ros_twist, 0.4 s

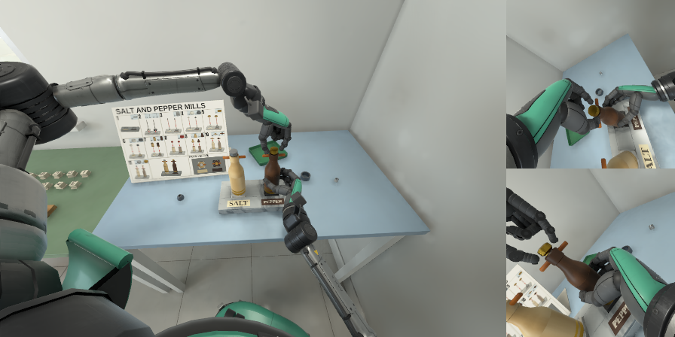R 498 118 112, 49 86 -14, 87 -49 0, 47, tips 15 13 124, 20 75 125, 4 76 125, -12 75 121, -28 90 109. L 500 125 225, 0 1 -100, -64 77 1, 18, tips 15 -24 124, 16 -70 126, 6 -43 73, -10 -40 64, -21 -39 58. Base. Head 21 40. Camera 112 31 530, 66 28 -70, 36 -93 -3

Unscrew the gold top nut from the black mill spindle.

right_twist: {linear: {x: 0.000, y: 0.000, z: 0.000}, angular: {x: 0.00, y: 0.00, z: 0.00}}
right_gripper: {position: 0.032}
right_thumb: {thumb_x: 0.000, thumb_y: 0.000, thumb_z: 0.000}
right_index: {index_x: 0.000, index_y: 0.000, index_z: 0.000}
right_middle: {middle_x: 0.000, middle_y: 0.000, middle_z: 0.000}
right_ring: {ring_x: -0.003, ring_y: 0.000, ring_z: 0.001}
right_little: {little_x: 0.000, little_y: 0.000, little_z: 0.000}
left_twist: {linear: {x: -0.002, y: 0.000, z: 0.000}, angular: {x: 0.01, y: -0.01, z: -1.88}}
left_gripper: {position: 0.018}
left_thumb: {thumb_x: 0.000, thumb_y: 0.000, thumb_z: 0.000}
left_index: {index_x: 0.000, index_y: 0.000, index_z: 0.000}
left_middle: {middle_x: 0.001, middle_y: 0.001, middle_z: 0.002}
left_ring: {ring_x: 0.000, ring_y: 0.000, ring_z: 0.003}
left_little: {little_x: 0.000, little_y: -0.001, little_z: 0.004}
cmd_vel: {linear: {x: 0.000, y: 0.000}, angular: {z: 0.000}}
head: {pan: 0.00, tilt: 0.00}
